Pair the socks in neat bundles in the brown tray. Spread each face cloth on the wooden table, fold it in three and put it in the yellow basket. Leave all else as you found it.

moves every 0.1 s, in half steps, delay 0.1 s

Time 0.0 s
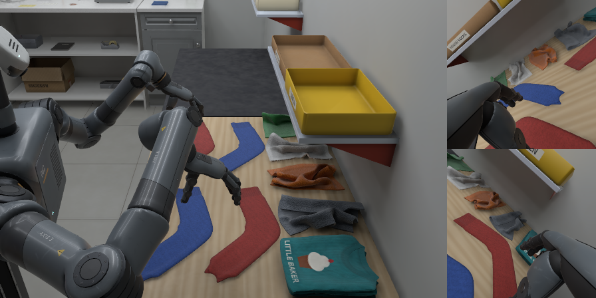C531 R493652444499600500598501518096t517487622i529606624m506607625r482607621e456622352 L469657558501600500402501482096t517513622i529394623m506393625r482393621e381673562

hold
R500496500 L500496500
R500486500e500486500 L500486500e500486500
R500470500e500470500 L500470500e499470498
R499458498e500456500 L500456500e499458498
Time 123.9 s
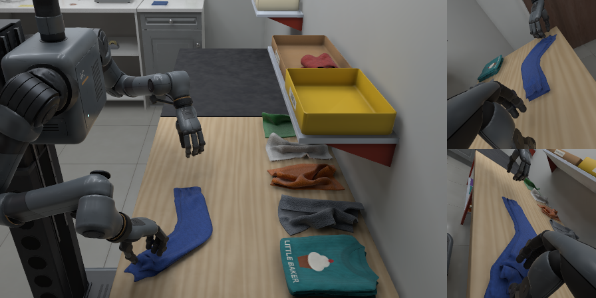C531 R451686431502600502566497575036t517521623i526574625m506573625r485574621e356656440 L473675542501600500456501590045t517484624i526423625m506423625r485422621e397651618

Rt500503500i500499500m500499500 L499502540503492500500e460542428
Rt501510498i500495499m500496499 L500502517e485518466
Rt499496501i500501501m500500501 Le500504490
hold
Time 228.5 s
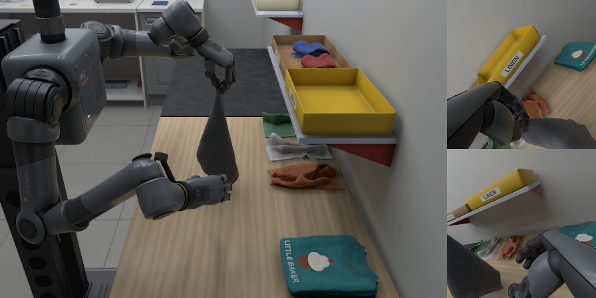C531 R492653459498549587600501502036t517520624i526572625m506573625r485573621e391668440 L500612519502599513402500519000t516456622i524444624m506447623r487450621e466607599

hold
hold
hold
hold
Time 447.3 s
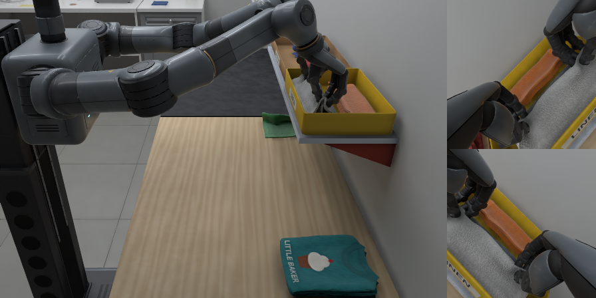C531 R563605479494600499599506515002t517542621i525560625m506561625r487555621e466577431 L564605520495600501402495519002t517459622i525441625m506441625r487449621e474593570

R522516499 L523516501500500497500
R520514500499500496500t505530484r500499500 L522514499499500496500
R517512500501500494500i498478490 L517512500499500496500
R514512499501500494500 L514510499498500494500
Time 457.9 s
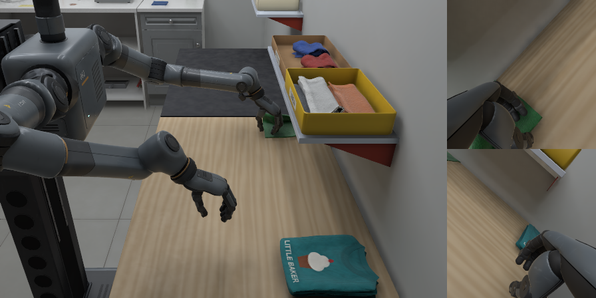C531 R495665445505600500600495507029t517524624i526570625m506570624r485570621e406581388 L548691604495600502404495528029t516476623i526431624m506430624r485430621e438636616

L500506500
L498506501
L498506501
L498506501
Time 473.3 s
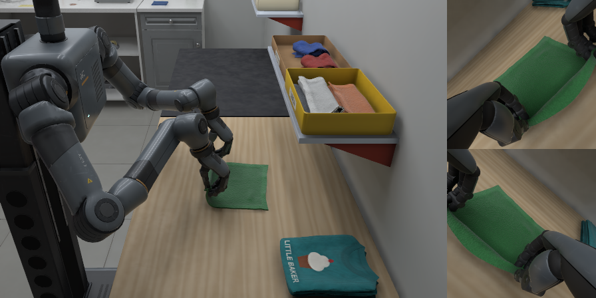C531 R493684496465594502594535503000t518544621i525559625m506558625r487552621e437645420 L497683543465594504408465518000t518455621i525442625m506444624r487448621e427654603

R533500498502500520500 L533502498502500520500
R533506498503500518500 L532506499503500518500i498522490
R533512498503500518500t504529484 L532512499502500516500
R532518496502500516500 L533518498502500516500r500501500
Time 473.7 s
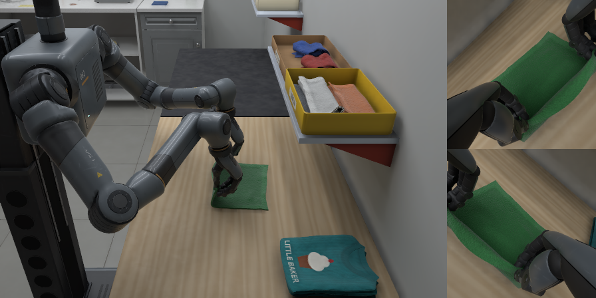C531 R499684496452588504588548503000t518544621i525558625m506558625r487551621e443644425 L504683543452587505414452517000t518455621i524442625m506444624r487448621e437652597

R530522498501500514500 L533522498502500516500
R528522497499500513500i498477490 L527524500502500513500
R522520499500500510500m500488494 L520520500501500509500
R513514498501500504500r500499500 L513514501
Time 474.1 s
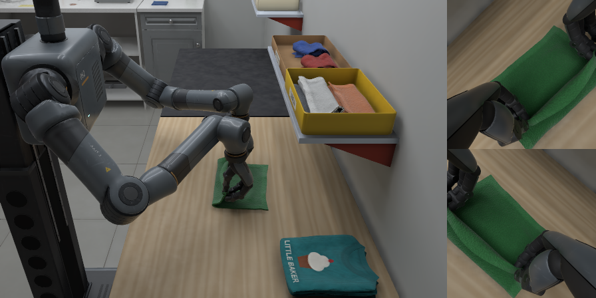C531 R505688495442582504582558504000t518544621i524558625m506558625r487551621e447642430 L510688542442581506420442517000t518455621i524442625m506444624r487449621e444649592

Ri498477489 L504506499498500501500i498522490
Rm500488494
Lt504471484
hold
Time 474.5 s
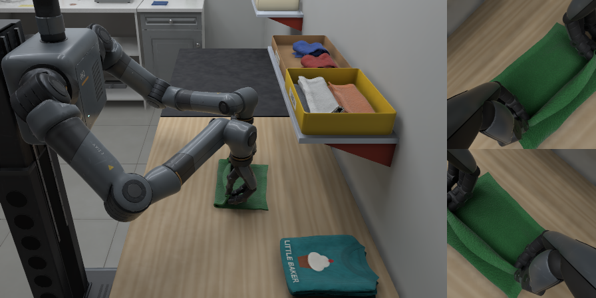C531 R506690495441581504581559504000t518544621i524558625m506557625r487550621e448642430 L511689542441581505421441517000t518455621i524442625m506444624r487449621e444649592

hold
R496500501e501496494 L500498500
R488498501 L498496501
R484496502500502500500 L497496500m500511495
R484498502 L497496500500500497500t504472484
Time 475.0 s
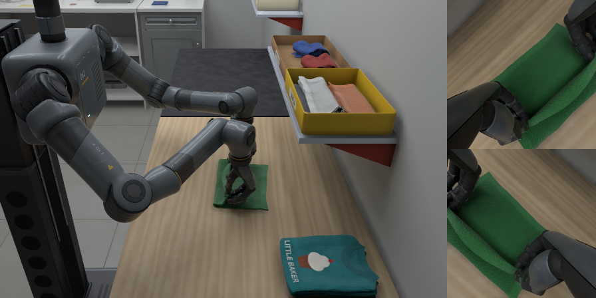C531 R505690495441581504581558504000t518544621i524558625m506557625r487550621e447642429 L511688542441581505421441517000t518455621i525442625m506444624r487449621e444649592

R491498501t503521490i499483493m500491496r500502500 Lt502481490i499517493m500508496r500498500
R496500501500500497500t500503499i500494498m500498499r499507500 L500500500499500496500t500498499i500506498m500501499r499494500
R500500500500500493500t499492502i500501499m500501500r499508500 L500500500500500493500t499510502i500500499m500497500r499492500
R502500499500500490500t499490502m500502500r499507500 L501500502499500488500t499512503i500499500
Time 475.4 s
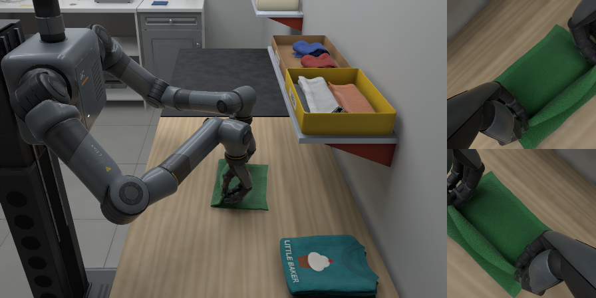C531 R503689495442581505582558503000t518543621i524558625m506558625r487553621e446643428 L511688542443582505420443517000t518455621i525442625m506444624r487447620e443649592

R503498500498500487500t499487502i500504499m500505500r499506500 L503500500498500487500t499514503i500496500m500494501r499494500
R503500500498500484500t500492501i500503500m500503500 L503500500498500484500t500507501i500496500m500496500
R506500501499500481500t500495501i500505501m500505500r500505500 L503500500499500481500t500505500i500495500m500495500r500495500
R506500501499500481500t500498500m500503500 L504500499499500481500t500501499i500498500m500499500r500498501
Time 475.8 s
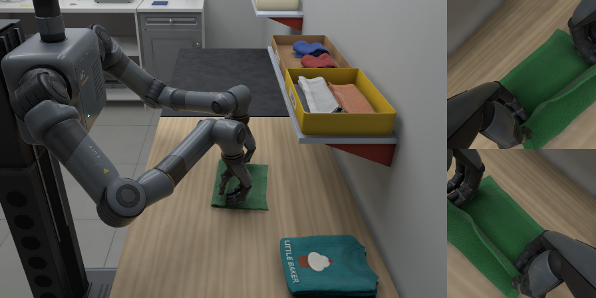C531 R504689495452587504588548503015t517531624i525561624m506562625r486561621e444644426 L512688542453588504414453518014t517469624i525439624m506438624r486439620e439651596

R504500499499500481500t500497500i500505500m500505500r500505500 L506500498499500481500t500504499i500496500m500496500r500495501
R506500498499500481500m500503500 L506500498499500481500t500503500i500497500
R509500499499500478500i500502500 L507500500498500480500r500497500
R512500499498500477500 L509500499496500478500
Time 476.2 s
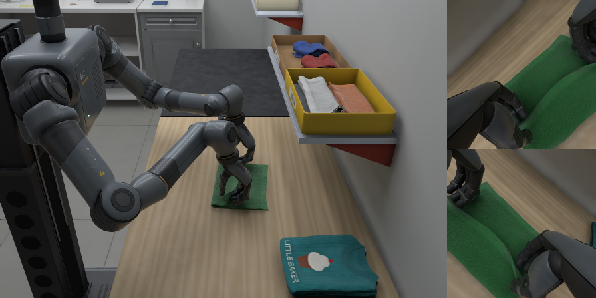C531 R506689495465594503594535502022t516528624i525566624m506566625r486566621e441644423 L513688542466594503408466518022t517472623i525434625m506434624r486434621e435653598

R512500499497498475500 L512500499497500475500
R516500498497500472500t500498500i500502500m500502500r500502500 L514500499498500474500t500502500i500498500m500498500r500498500
R519502499498500474500 L517502500498500474500
R522502496498500474500 L520502498498500474500i500498500
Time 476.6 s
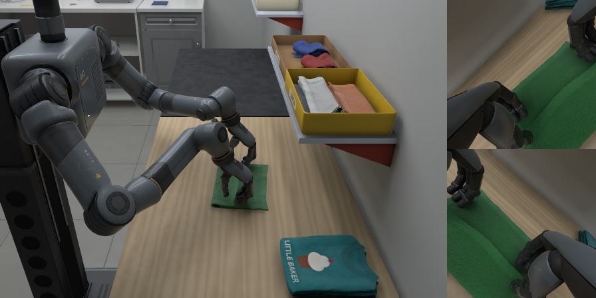C531 R510690495483599501599517502024t516527624i525567625m506567625r486568621e438645422 L517689542484599502403484519024t517474624i525433625m506433624r486432621e430654600

R524502495498500477500 L522502496498500477500
R525500497498500484500 L525500497497500482500
R529500496500500490500 L528500497497500490500
R535500497 L532500496499500496500
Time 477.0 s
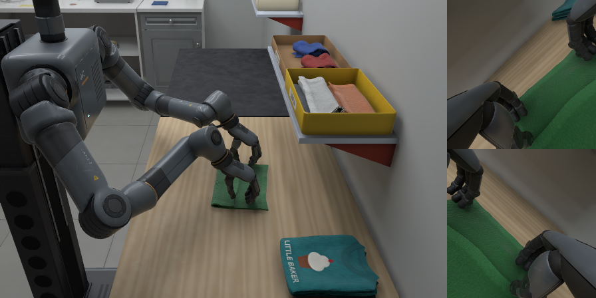C531 R515690494497600500600503502026t516526624i525569625m506568625r485569621e437646421 L522689541498600501402498519027t517475624i525432625m506432624r485431621e428655601

R541496495e524488510 L539498496e530488490
R545494494500500503500e530484510 L542494494
R545494494 L544494495501500502500
R542494497501500504500 L539494496
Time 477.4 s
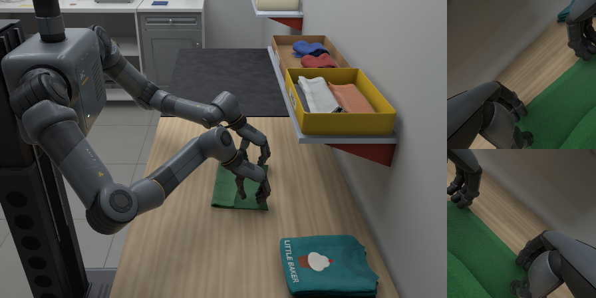C531 R525689493497600500600503502026t516526624i525569625m506568625r485569621e443643424 L531688540499600500402499519027t517475624i525432625m506432624r485431621e436652597

R530496498 L529496496
R520500498 L520502498
R513510498 L513510501
R512514499t500498500i500501500m500501500r500501500 L510514500500500500500t500501500i500499500m500499500r500499500
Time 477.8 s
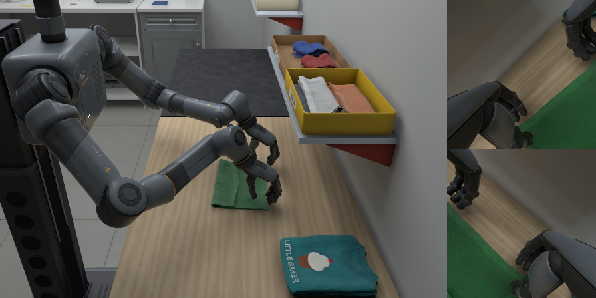C531 R531689492496600500600504502026t516526624i525569625m506569625r485569621e445642426 L537688540498600501402498519027t517475624i525432625m506432624r485431621e440651595

R506516501 L506516498
R503512500 L502512499m500499500
hold
hold
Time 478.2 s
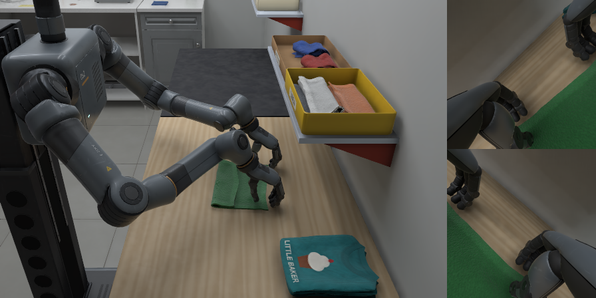C531 R532692492496600500600504502029t516524624i526569625m506569625r485570621e445643427 L538691540498600501402498519028t516475624i526431625m506431624r485430621e440651594

L500500500
hold
R500502500
R500504500 L500502500
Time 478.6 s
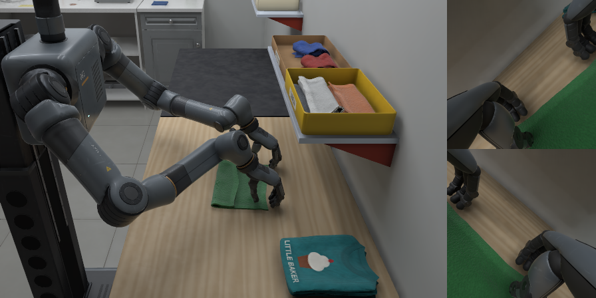C531 R532692492496600500600504502029t516524624i526569625m506569625r485570621e445643427 L538691540498600501402498519028t516475624i526431625m506431624r485430621e440651594

R498506501 L500504500
R499506498 L500506500
R499506498 L500506500
R500506500 L498508501
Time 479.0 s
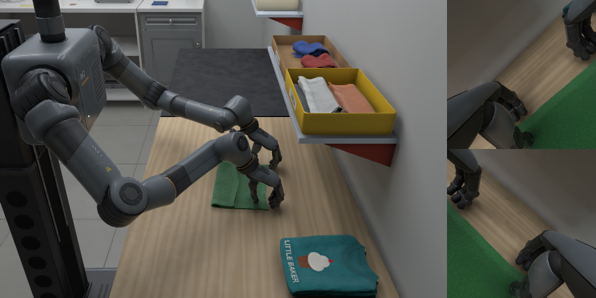C531 R532694492496600500600504502029t516524624i526569625m506569625r485570621e445643427 L538692540498600501402498519028t516475624i526431625m506431624r485430621e440652594

R500506500 L498508501
R500506500 L500508500t500501500
R500508500 L500508500
R500510500
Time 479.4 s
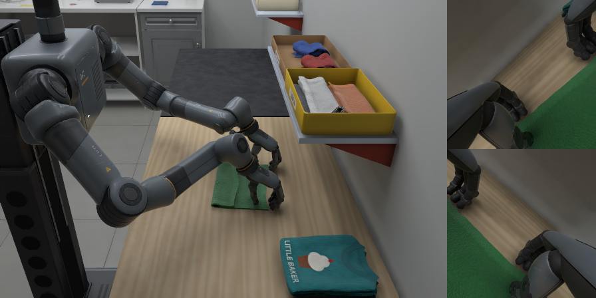C531 R532694492496600500600504502029t516524624i526569625m506569625r485570621e445643427 L538693540499600501402498519028t516475623i526431625m506431624r485430621e440652593

Rt501500500 Lt501501500
L500508500
Lt501502500
R500510500 L500510500t501502501
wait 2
Lt502503501
hold
Rt502499500
R500508500
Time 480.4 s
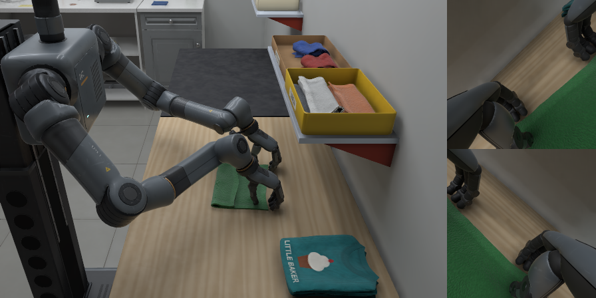C531 R532695492496600500600504502029t516524623i526569625m506569625r485570621e445644428 L538693540499600501402498519028t516475624i526431625m506431624r485430621e440652593

L500510500500500503500
Rt501499500i500499500r500498500 Lt501501500r500502500
Rt501506499i500496499m500498499r501494500 L498508501t501495499i500503500m500501500r501506500
R497508500t501515497i499491498m500495499 L496508501t501487497i499507499m500503499
R496508501t503526492i499486496m500492497 Lt503476493i499513497m500507498
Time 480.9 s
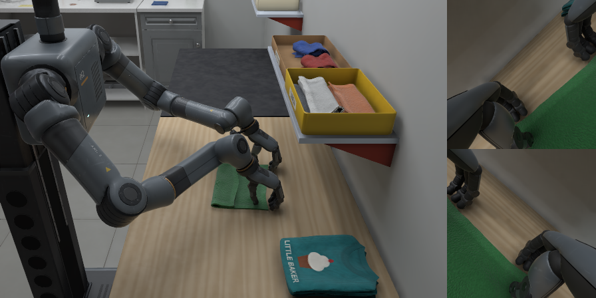C531 R532695492496600500600504502027t517525623i525567624m506568624r486566621e445644427 L538693540498600501402497519026t516474623i525432625m506431624r486434621e440652593

R497508500t504535485i498481493m500489496r500498500 L498508501t504466486i498519493m500511496
R499506498t504527488m500490497r500497500 L500506503t504472487i499517494m500510497r500502500
R497504500t503519491i499486495r500496500 L497504502t503479490i499514495m500508498r500503500
R497506500i499485495m500493498r500496500 L497506502501498502500r500504500
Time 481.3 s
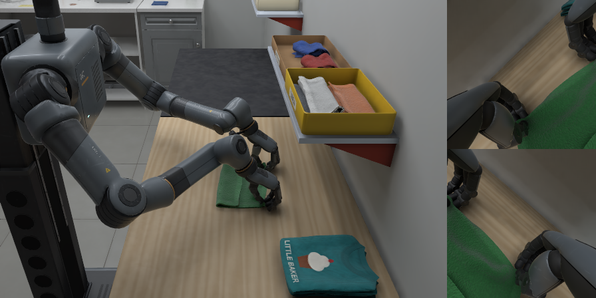C531 R531695492496600500600504502000t518545618i525559622m506561622r486563621e444644427 L537694540498600501402497519001t518457619i525441622m506439622r486437621e439652594

R496508501t503519491i499483494m500491498r500496500 L497508502t503478489i499516494m500508498r500504500
R494508499r500496500 L495508504i499517494r500504500
Ri499482493m500490497 L495510504i499518493m500509497
R494510499t503519491m500489496r500497500 L494510502t503477488i498519493m500509497r500502500
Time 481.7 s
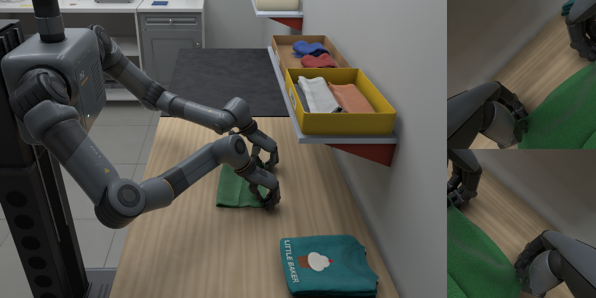C531 R531695492497600501600503502000t518547618i525559623m506560624r487557621e444644427 L537693540498600501402498518000t518456620i525440623m506440623r486442621e439652594

R494510499i498481493r500497500 L494510502t503476487m500509497r500502500
R494510499t503520490i498480492m500489496 L494510502i498520492m500509497
R494510499t504521488m500488495r500498500 Lt503475487
R494510499i498479491m500487495r500498500 L495510504m500509497r500501499
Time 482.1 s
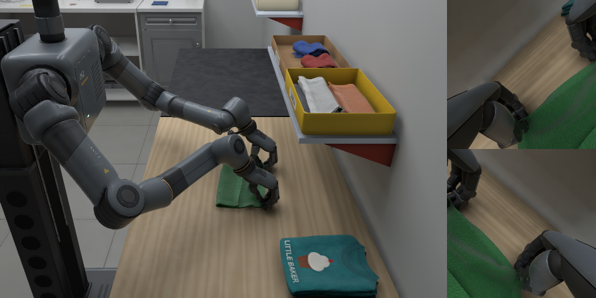C531 R530695492497600500600503502000t518549618i524557624m506559625r487554621e444644427 L536693540498600501402498518000t518456620i525440624m506441623r487444621e438652594

R494510499t504520488r500498500 L495510504m500510496
R496510498m500487494r500498500 Lt503474486i498521491r500501500
Rt504521488i498481491m500487494 Li498522491r500501500
R498508497r500499500
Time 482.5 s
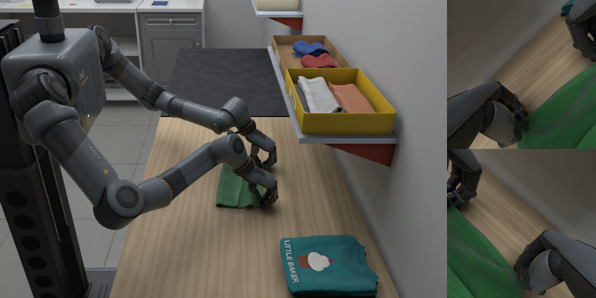C531 R530695493497600500600503502000t517549618i524555624m506559625r487552621e443644426 L536693540498600501402498518000t518456620i525439624m506441624r487445621e438652594

L497512502
Lm500511496r500501500
R499510498m500487494
hold
Lt504473485
Li498523491
R502500499500500500500
R499500498498500501500 L497512502m500511495r500501500
R499500498 Lt504472485i498523490
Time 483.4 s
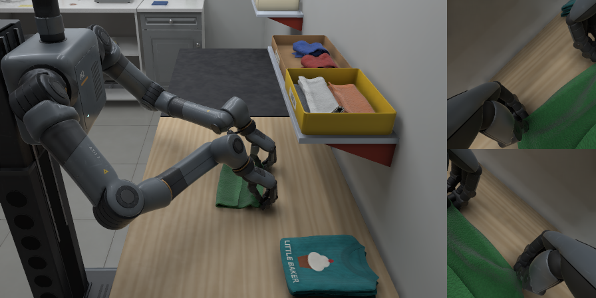C531 R530694492497600500600503502000t517549618i524555624m506558625r487551621e443644426 L536693540498600501402498518000t518456621i525440625m506442624r487446621e438652594

R499494498t504522488m500487494 Lm500511495
R502490499
R502488499r500499500 Lt504471484r500501500
R501490502i498480491m500486494
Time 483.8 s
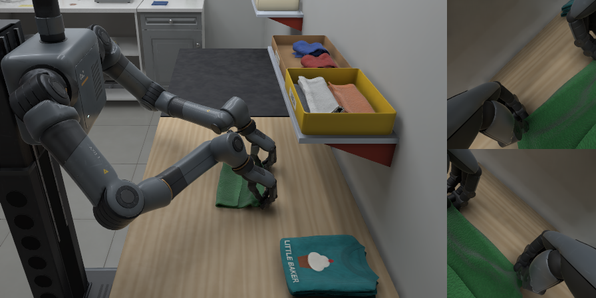C531 R529693492496600500600504502000t517550618i524555624m506558625r487551621e444644426 L536693540498600501402498518000t518456621i525440625m506442624r487447621e438652594

R500494500
Rt505522487i498480490r500499500
Ri498479490m500486493r500499500
hold
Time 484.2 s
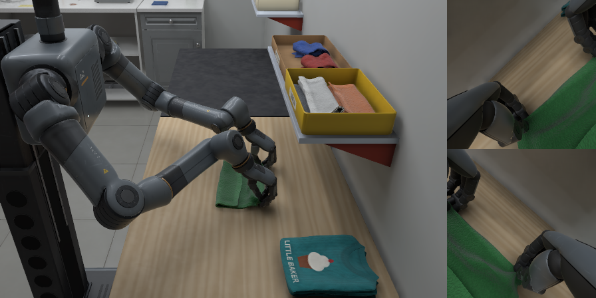C531 R529692492496600500600504502000t517550619i524554624m506558625r487550621e444644426 L536693540498600501402498518000t518456621i525440625m506442624r487448621e438652594

hold
Rt505523487
R503502500
hold
Rr500499500
Rm500485493
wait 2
R500498500t505524486 L497508502500500500500
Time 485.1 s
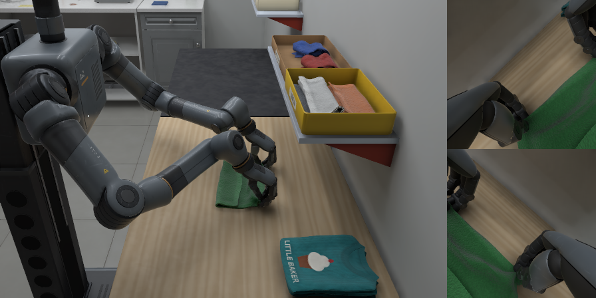C531 R529692492496600500600504502000t517549619i524554625m506557626r487549621e444644426 L536693540498600501402498518000t518456621i525440625m506442624r487448621e438652594

R500494500499500496500 L495500504500500497500
R498488501500502490500 L494490502500502493500m500512495
R494484502499500486500 L494478502499502488500
R490480503500500483500 L491474501499500486500
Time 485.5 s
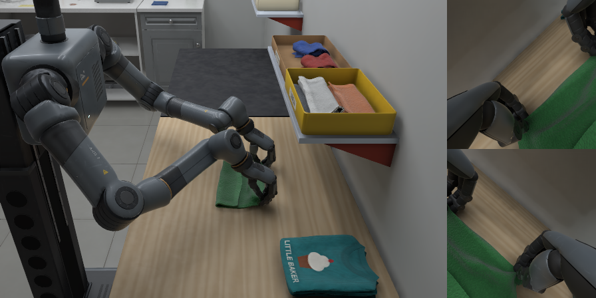C531 R529690492503600500600497502000t517550619i524554625m506557626r487549621e442644425 L535691540503600500402503519000t518456621i525440625m506442625r487448621e436653596

R488482501499500481500 L491474501498500484500i498524490
R487482502498500480500 L487478502499500481500
R484482505498500480500 L485478503498500480500
R479482505498500477500 L478482504496500478500i498524489m500512494r500501500
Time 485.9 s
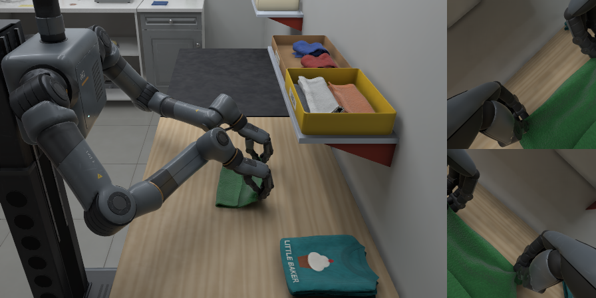C531 R527685493518598498598482502000t517550619i524554625m506557626r487549621e438646422 L533686541517599499403517519000t518456621i525441625m506443625r487448621e429655599

R474484504498500477500 L475482506497500475500t504470483
R469486505498500477500 L470486507498500474500
R466488505498500474500e471508487 L467488506498500474500
R466496505498500477500 L467494506498500477500
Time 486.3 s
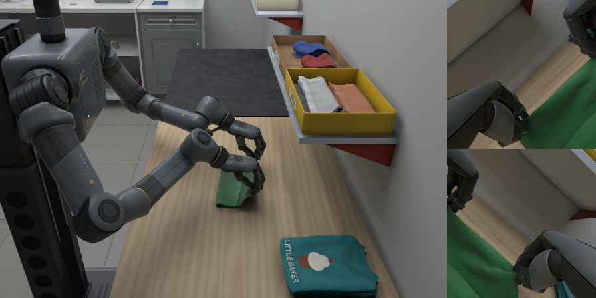C531 R522682494533594497595467502000t517550619i524555625m506557626r487549621e433648420 L528683542533594497407533519000t518456621i525440625m506442625r487449621e421658601

R467502506498500480500i498478489 L469500505498500480500
R469506505498500480500 L471504504498500480500
R468506504499500481500 L469506505499500481500
R466510505499500481500 L466510505499500481500
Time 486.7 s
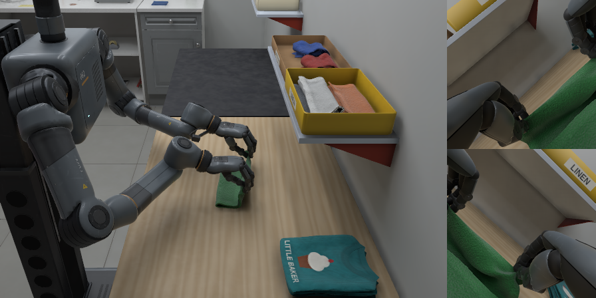C531 R515682495549587496587451503000t517550619i524555625m506558626r487549621e425651418 L521682543548587496414548518000t518456621i525440625m506442625r487449621e405662601

R466514505499500481500 L466514505497500482500t504471484
R465518503500500483500e478508496 L466518505497500482500e435512478
R465522503498500484500e479506495 L466520505498500484500
R470520502498500487500e482506499 L471520504499500486500
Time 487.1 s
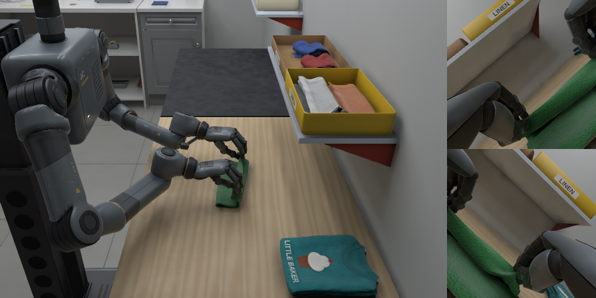C531 R508685496560580495580440504000t517550619i524555625m506558626r487549621e420653417 L514685544559580495421559517000t518456621i525440625m506442625r487449621e391665597

R475518503499500491500 L477518502499500488500
R487510502499500496500 L486512501
R496506501 L494506502
hold
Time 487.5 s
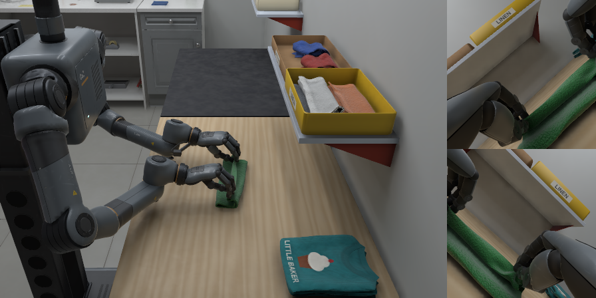C531 R504688496564577494577437504000t517550619i524555625m506558626r487549621e417654417 L511688544563577495424563517000t518456621i525440626m506442625r487449621e383665591

hold
hold
hold
R499498498
